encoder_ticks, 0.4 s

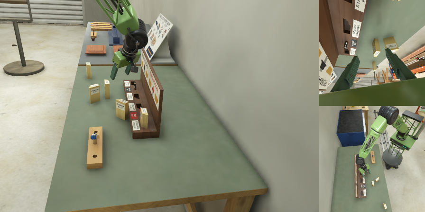R joints 8 43 97 43 45 -120, 924 -1 156, 14 47 -87, -98 19 -6, 72. Torso joints 688. Camera 136 -706 601, 74 45 -49, 55 -83 7
2137,2533,3146,2540,2555,681,72,688

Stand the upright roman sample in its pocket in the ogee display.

2113,2564,3074,2458,2650,587,72,688
